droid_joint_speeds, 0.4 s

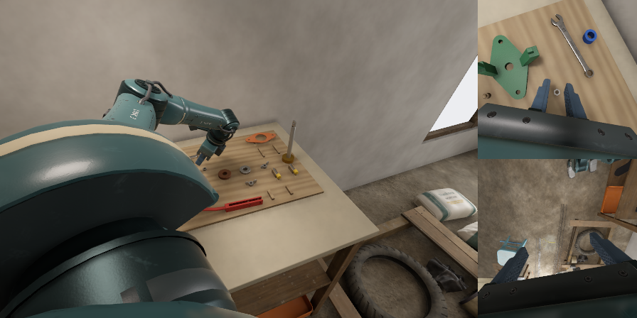R joints -4 119 20 109 122 -93 26, 357 -382 429, 0 0 -100, 0 100 0, 110. L joints 68 70 -102 60 -109 73 126, 346 678 68, -30 42 -86, 81 59 1, 26. Torso joints 478. Base. Head 54 40. Camera 79 69 616, 45 62 -64, 81 -58 0

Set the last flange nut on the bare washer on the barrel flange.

[-0.01, 0.00, 0.00, 0.00, 0.00, 0.00, 0.00, 0.00, 0.06, -0.08, -0.13, -0.09, 0.07, -0.05, -0.01, 0.76, 0.001, 0.000, 0.000, 0.000, 0.00, 0.00]
